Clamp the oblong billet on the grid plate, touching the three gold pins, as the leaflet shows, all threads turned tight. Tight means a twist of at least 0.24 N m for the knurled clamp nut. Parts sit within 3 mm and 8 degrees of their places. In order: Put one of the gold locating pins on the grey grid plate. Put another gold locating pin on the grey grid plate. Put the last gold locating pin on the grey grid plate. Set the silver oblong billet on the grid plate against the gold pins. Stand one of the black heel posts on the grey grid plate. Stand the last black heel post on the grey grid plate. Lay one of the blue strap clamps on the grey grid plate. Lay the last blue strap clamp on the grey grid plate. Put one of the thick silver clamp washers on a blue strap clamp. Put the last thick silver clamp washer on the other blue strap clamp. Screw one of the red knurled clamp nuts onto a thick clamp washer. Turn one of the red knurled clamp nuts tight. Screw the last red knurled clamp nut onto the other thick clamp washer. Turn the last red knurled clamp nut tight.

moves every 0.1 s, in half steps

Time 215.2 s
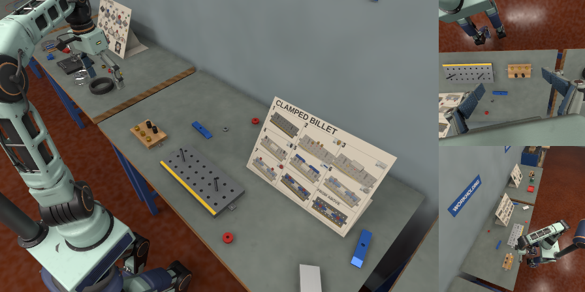C547 R396629453500600500416500555138e388569367

hold
hold
R500502500e500492500
Re500482497
Re500474497
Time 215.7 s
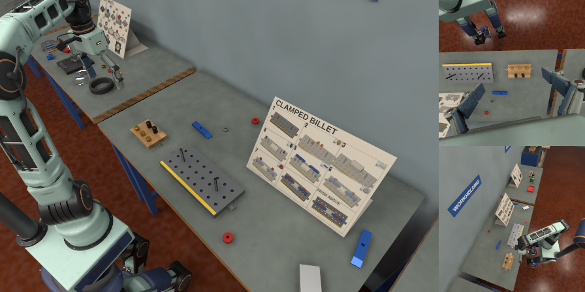C547 R396629453500600500416500555138e388567366

Re500470497
Re500464497
Re500460497
Re500460500
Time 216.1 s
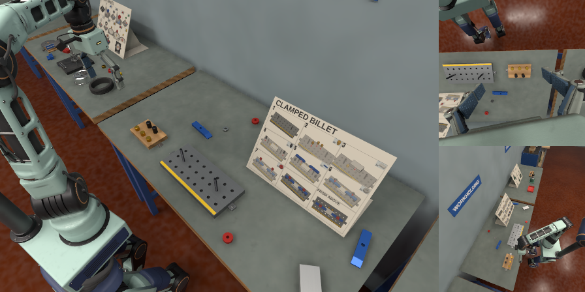C547 R396629453500600500416500555138e388560366

Re500462500
Re500464500
R500498500e500468500
Re500474500
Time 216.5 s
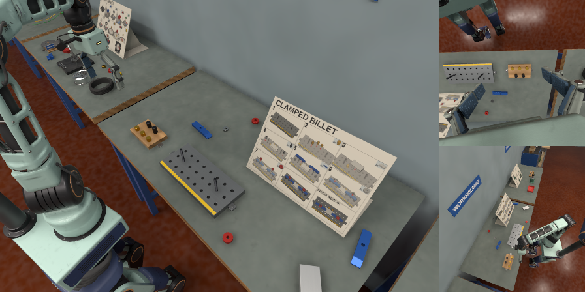C547 R396629453500600500416500555138e388552366

Re500480500
hold
hold
hold
hold
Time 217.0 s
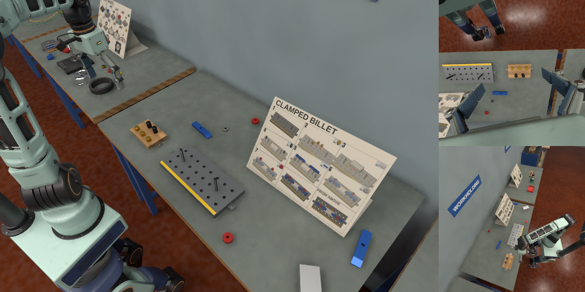C547 R396629453500600500416500555138e388550367

R500514500500496500460
R501532502500492500460
R499556506500486500460
R497572510500482500500
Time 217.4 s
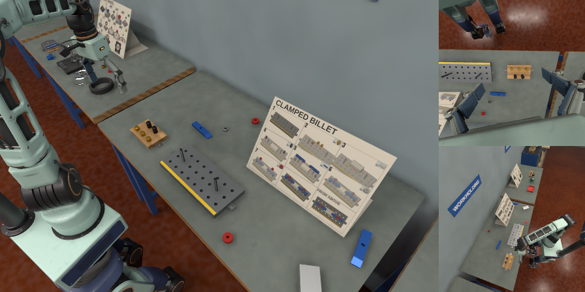C547 R396636454500600500413500549138e387550368

R497586517500482500500
R497592527502482499500
R495592541502480499460
R491584553503480500460
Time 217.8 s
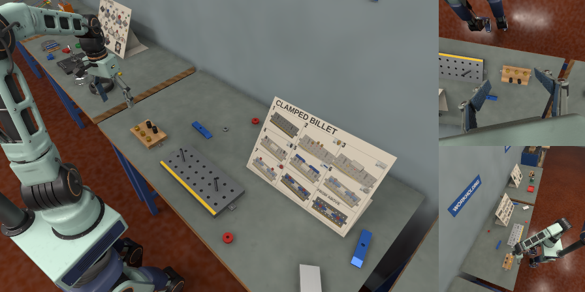C547 R395656460500600500407500536105e385553379

R490578566503480500460
R491570573503482500460
R490574571502480499462
R489578564502480499500e487544578
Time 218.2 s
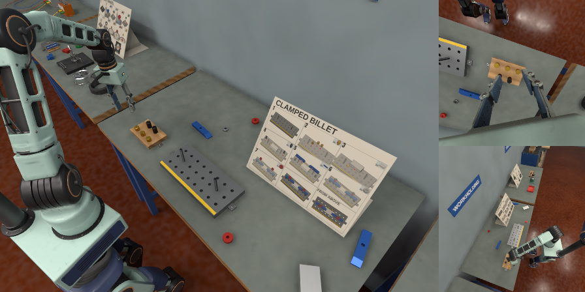C547 R393672474500600500402500522047e383561398

R491586553503482500500e490546571
R495590541503482500500
R496586525503482500500
R498574514503484500500
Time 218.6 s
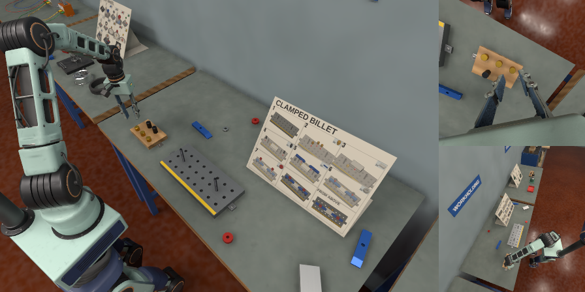C547 R392689483500600500401500510038e382571412

R499558506503490500500
R500540503502494499500
R498522501
hold
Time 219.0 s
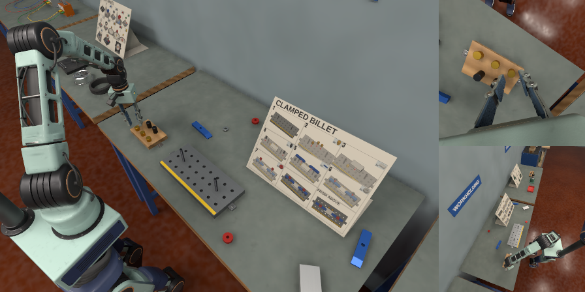C547 R391701484501600501400501503038e382575417

hold
hold
R502502499
R502506496
R500510497
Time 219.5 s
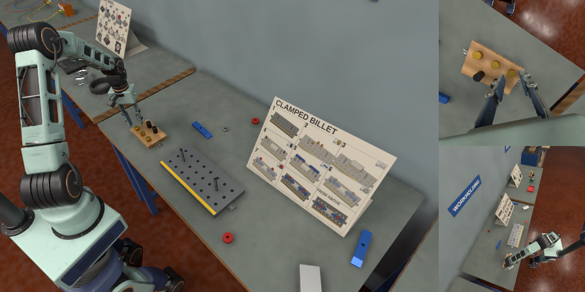C547 R391702484501600501400501503038e382575417

R500512500
R500512500
R500510500
R500510500
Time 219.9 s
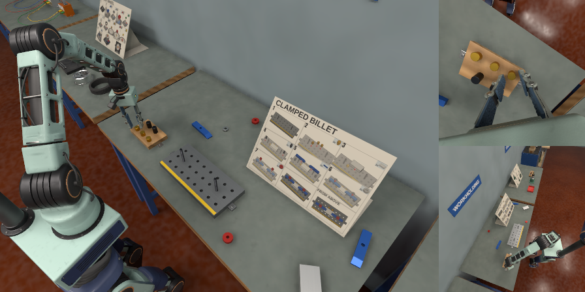C547 R391704484501600501400501503038e382577418

R500510500
R500512500
R500512500
hold
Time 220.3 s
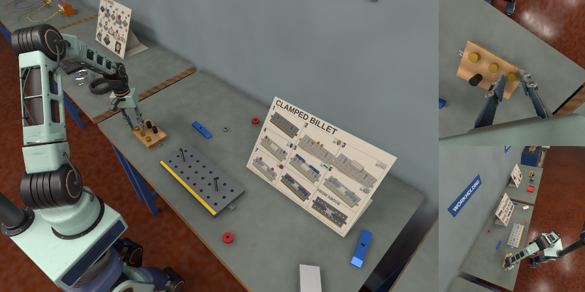C547 R391707484501600501400501503038e382578419

hold
R500500500501500502462
hold
hold
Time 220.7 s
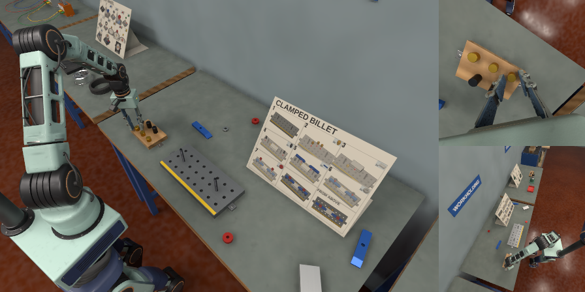C547 R391707484500600501400500503031e383578419

hold
R500500500
hold
hold
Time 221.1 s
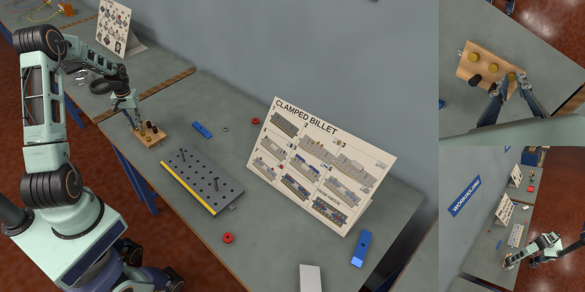C547 R391707484500600501400500503021e383578419

hold
R500478500
R502456499
R513442491500496500500
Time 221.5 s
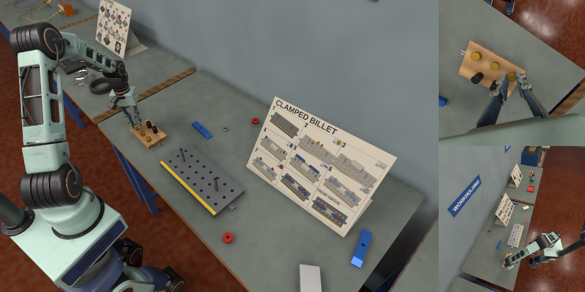C547 R391702484500600501400500503021e383575417

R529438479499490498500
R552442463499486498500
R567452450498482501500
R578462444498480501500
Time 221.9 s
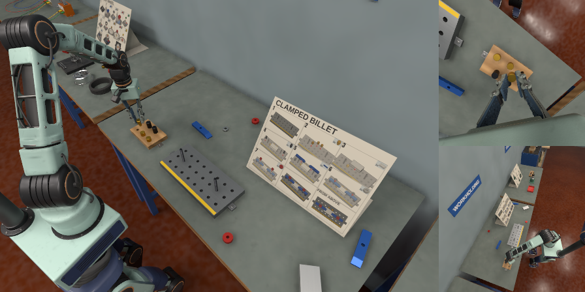C547 R402690477500600502400500493021e388567407

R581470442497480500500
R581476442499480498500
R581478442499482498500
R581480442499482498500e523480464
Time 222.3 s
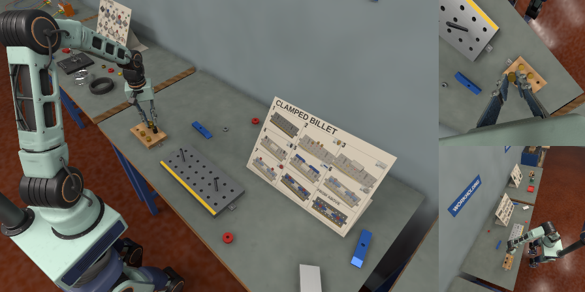C547 R419684464500600501402501478021e396561398

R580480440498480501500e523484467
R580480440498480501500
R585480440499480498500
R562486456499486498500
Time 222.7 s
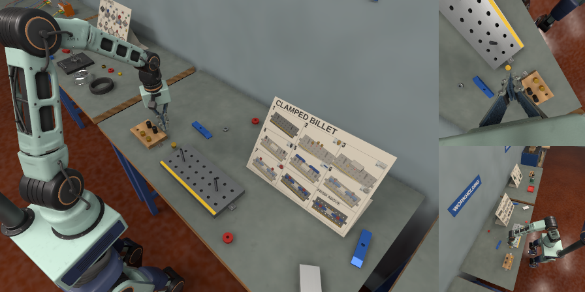C547 R437680451500600501407500463000e402557390

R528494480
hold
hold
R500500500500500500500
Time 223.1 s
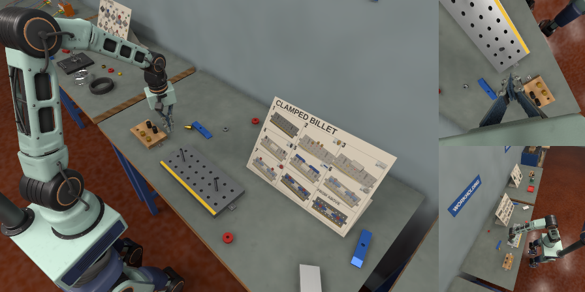C547 R441679448500600501408500461000e403557389

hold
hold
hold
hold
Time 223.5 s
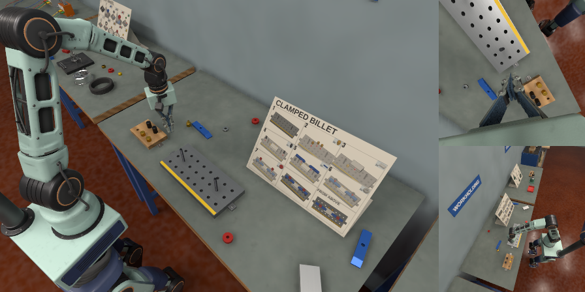C547 R441679448500600501408500461000e403557388

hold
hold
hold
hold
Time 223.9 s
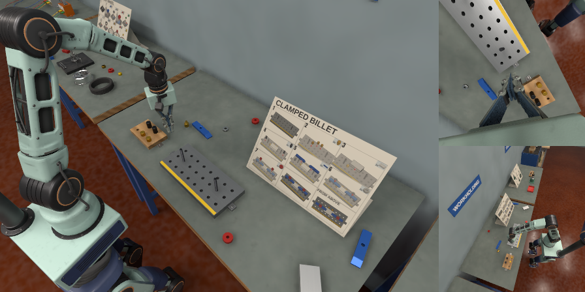C547 R441679448500600501408500461000e403557388

hold
hold
R501500502500498500540
R502506513500486500540
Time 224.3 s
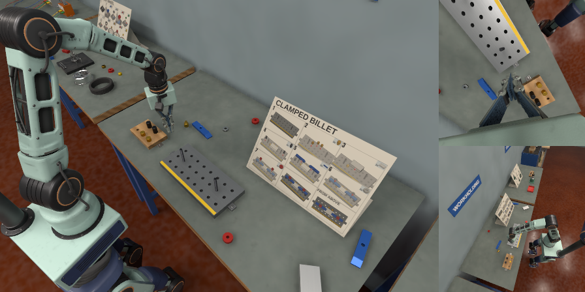C547 R441679448500600501408500461000e403557389

R504512529500472500540
R507520547500458500537
R508524563502444499500
R509530577502438499500
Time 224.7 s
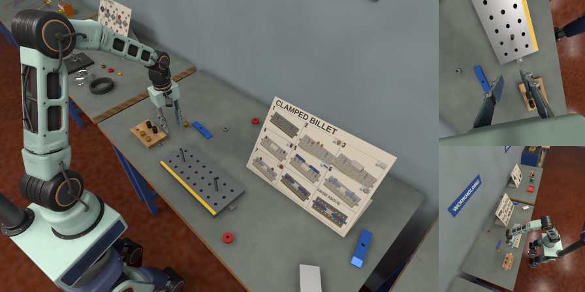C547 R442683458500600501424500435049e407562396

R509534585500438500500
R510536586500438500500
R512536585502438499500
R512540585503436498500
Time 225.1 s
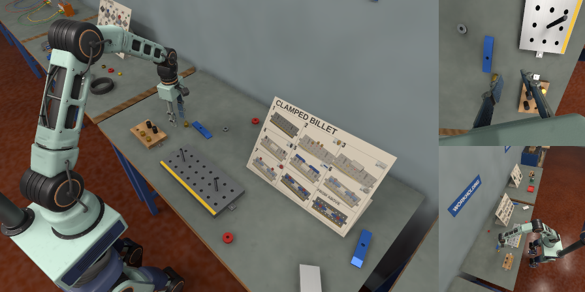C547 R444691476499600500463500407049e415573409

R509544582503438498500
R508544570502446499500
R507544554502452499500
R504540534503466498500
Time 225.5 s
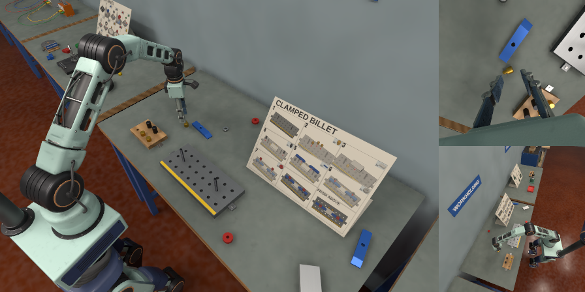C547 R446700492500600500504500400049e421588420

R502532516502480499500
R502516506502490499500
hold
R500500500
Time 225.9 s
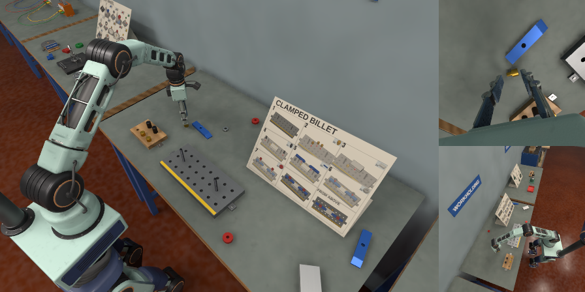C547 R447705494501600500514500401049e422591421

hold
hold
R499504498
R499508498501498502500
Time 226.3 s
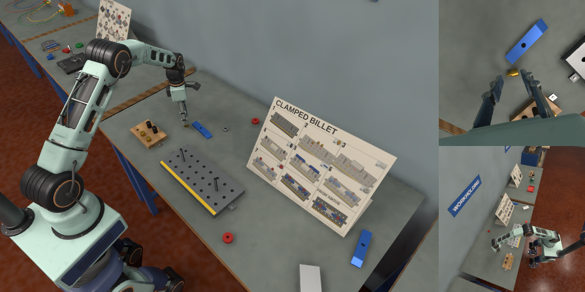C547 R446705494501600501514501401049e422591421

R500512497
R502512499500498500500
R500512500
R498510501
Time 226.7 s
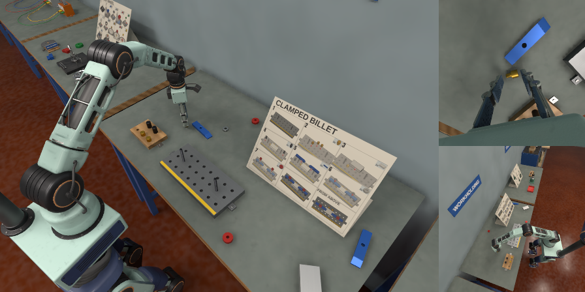C547 R447707494500600501516501401049e423592422

R500510500
R500512500
R500512500
R500510500
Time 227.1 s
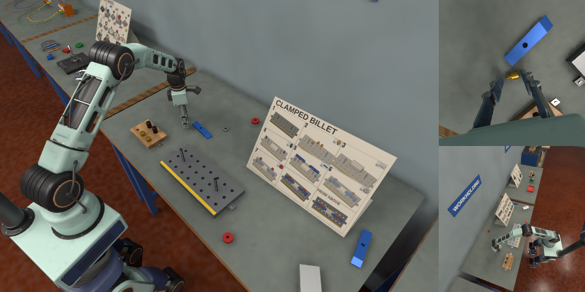C547 R446710494500600501516501401049e423593423

R500510500
R500512500
R500510500
hold
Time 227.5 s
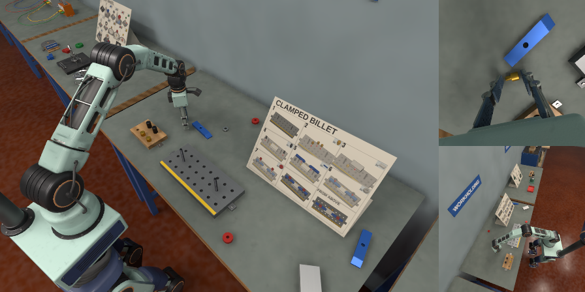C547 R446712494500600501516501401049e423595423

hold
R500500500500500500460
R500500500500500500460
R500500500500500500460
R500500500500500500460
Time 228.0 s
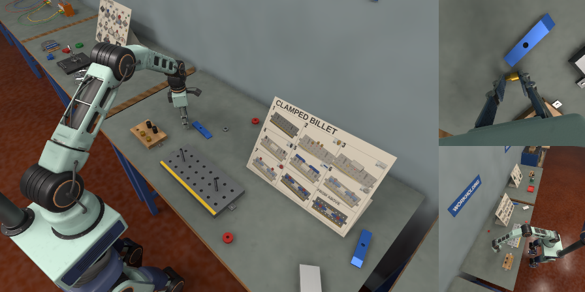C547 R446712494500600501516501401034e423595423

hold
hold
hold
hold
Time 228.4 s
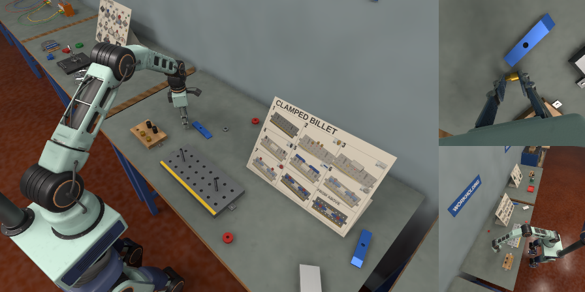C547 R446712494500600501515501401033e423595423

R500484500
R497470500
R482474496e481478494
R467490492
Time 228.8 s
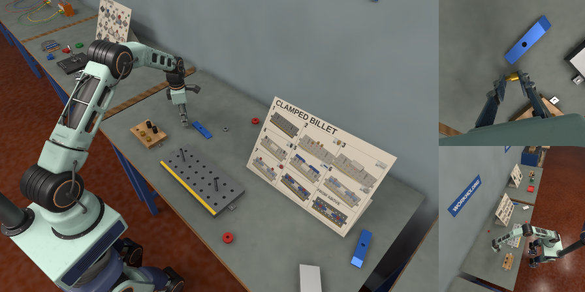C547 R445708493500600501515501401033e422592422

R469506495
R482516496
R493514497
R497504500
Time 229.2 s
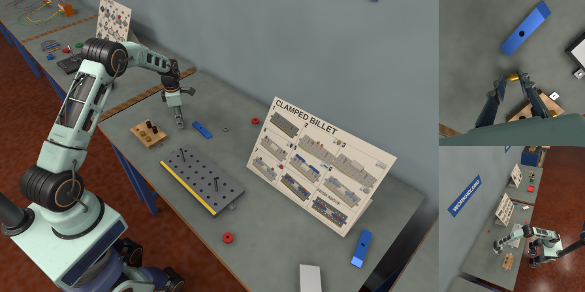C547 R441710492500600501515501401033e419591422

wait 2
R500500500
R500504500
R500510500
R500512500
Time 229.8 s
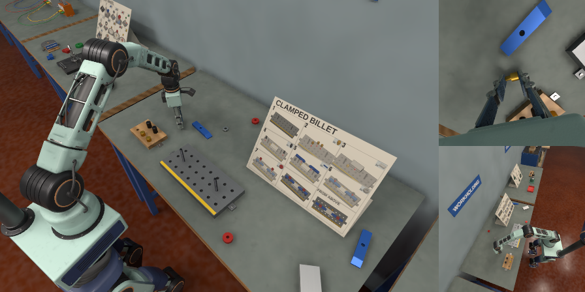C547 R440711492500600501515501401033e420591423

R500510500
R502506499
R500500500
hold
hold
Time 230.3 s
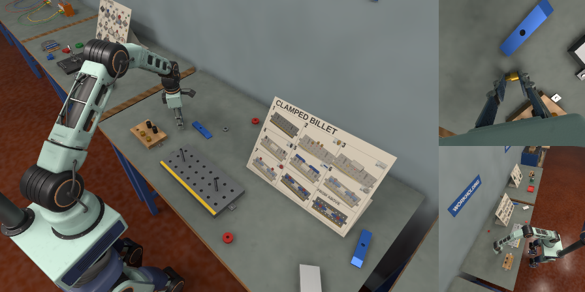C547 R440712492500600501515501401033e420592423

hold
hold
hold
R500500500500500500515
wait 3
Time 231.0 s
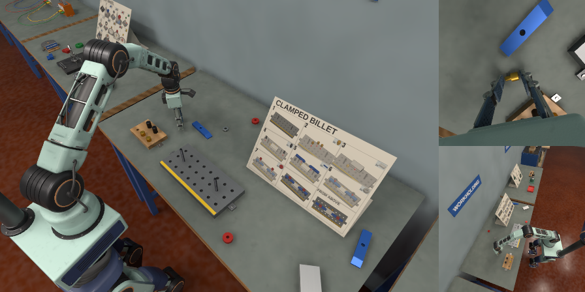C547 R440712492500600501515501401048e420592423

hold
R500490500
R500472500
R500458500
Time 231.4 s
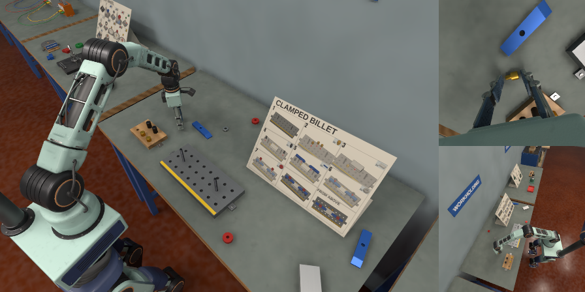C547 R440710492500600501515501401048e419590422

R500454500
R500464500
hold
hold
